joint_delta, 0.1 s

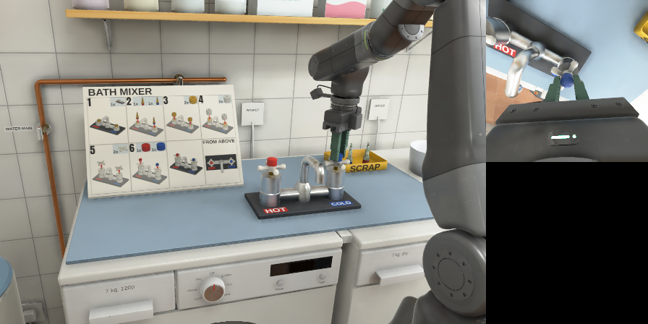R joints 34 29 83 0 69 151, 421 -322 140, 0 0 -100, -10 -100 0, 25. Torso joints 410. Base. Camera 71 589 471, 54 -76 -36, -81 -59 3

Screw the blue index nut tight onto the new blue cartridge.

R501500498500501659475 B500500500
